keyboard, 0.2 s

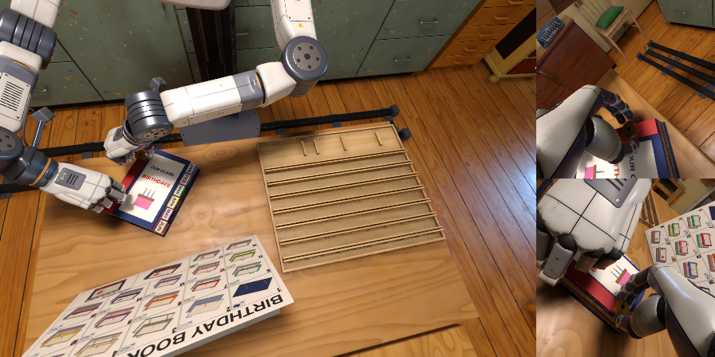R -331 587 199, -1 100 0, 98 1 -18, 18, tips 15 30 124, 24 63 126, 6 63 125, -10 40 62, -21 39 56. L -290 587 311, 2 100 0, 100 -2 -7, 31, tips 15 -24 124, 24 -70 126, 7 -70 125, -10 -41 61, -21 -39 56. Base. Camera 656, 7 92 40, 100 -8 0

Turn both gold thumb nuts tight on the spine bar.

R> e22 x15 thumb 1 1 0 index -1 -2 0 middle 0 -2 -1 ring 0 0 -1 L> a1 w1 q18 x1 ring -1 0 2 little -1 0 2
